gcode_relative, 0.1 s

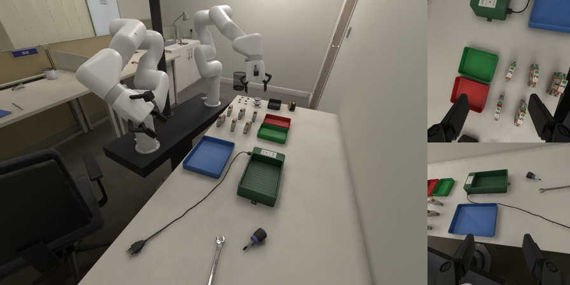R 303 -458 1021, 69 32 -65, 26 -95 -19, 75. L 442 147 994, 31 -30 -90, -90 -41 -17, 89. Camera 775 -874 1394, -40 70 -59, 85 52 4

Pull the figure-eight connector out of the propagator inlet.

T1 G91 G1 X12.0 Y19.1 Z-9.6 A-1.0 B1.5 C-0.6 S71.6
T2 G91 G1 X-0.7 Y7.1 Z0.0 A2.0 B-0.4 C0.7 S89.0
